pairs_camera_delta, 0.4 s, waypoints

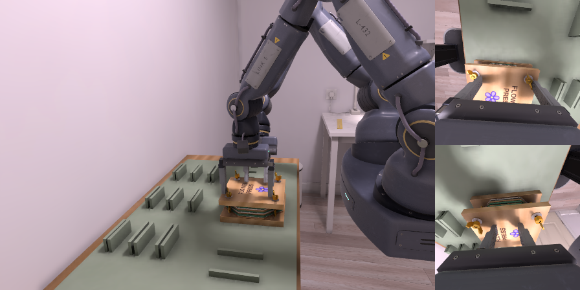R 111 97 882, -7 99 -15, 97 3 -25, 44. L 77 117 799, 5 96 28, -97 -2 25, 110. Base. Camera 1252, -5 -96 -28

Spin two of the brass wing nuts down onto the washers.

R: position x=+2 y=+6 z=+2 rotation rx=+0.2 ry=+0.0 rz=-0.2 | L: position x=+29 y=+2 z=-9 rotation rx=-0.1 ry=-0.4 rz=-0.3 | base forward=+0 left=+0 turn_left=+0.0
